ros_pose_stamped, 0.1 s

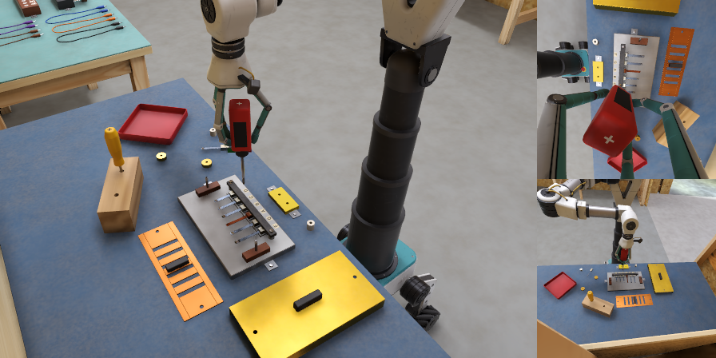R 468 -79 216, 1 -2 -100, 85 -52 2, 24, tips 0 -43 198, 2 6 199, -4 5 198. Base. Camera 885 591 808, -45 -59 -67, -79 61 0
pose: {position: {x: 0.4677, y: -0.0791, z: 0.2161}, orientation: {x: 0.873, y: 0.488, z: -0.001, w: 0.012}}
gripper: {position: 0.0244}
thumb: {thumb_x: 0.0000, thumb_y: -0.0425, thumb_z: 0.1978}
index: {index_x: 0.0020, index_y: 0.0060, index_z: 0.1986}
middle: {middle_x: -0.0044, middle_y: 0.0053, middle_z: 0.1980}
base: {forward: 0.0000, left: 0.0000, turn_left: 0.000}

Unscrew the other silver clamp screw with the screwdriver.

pose: {position: {x: 0.4729, y: 0.0057, z: 0.2059}, orientation: {x: 0.873, y: 0.488, z: -0.001, w: 0.011}}
gripper: {position: 0.0553}
thumb: {thumb_x: 0.0000, thumb_y: 0.0024, thumb_z: 0.1844}
index: {index_x: -0.0452, index_y: -0.0266, index_z: 0.1616}
middle: {middle_x: 0.0428, middle_y: -0.0242, middle_z: 0.1629}
base: {forward: 0.0001, left: -0.0001, turn_left: 0.000}
